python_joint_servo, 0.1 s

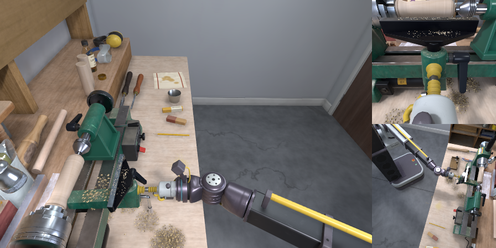R joints 77 87 119 130 92 -32 73, 346 -849 1031, 70 -71 -3, -69 -69 23, 0. Torso joints 582. Camera 506 -562 1538, -57 -49 -66, -68 74 4
arm.servo_j([1.348, 1.511, 0.119, 0.130, 1.605, -0.552, 1.277])
arm.gripper.move(0.000)
torso.move(0.582)

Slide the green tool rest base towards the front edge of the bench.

arm.servo_j([1.354, 1.511, 0.116, 0.126, 1.606, -0.557, 1.276])
arm.gripper.move(0.040)
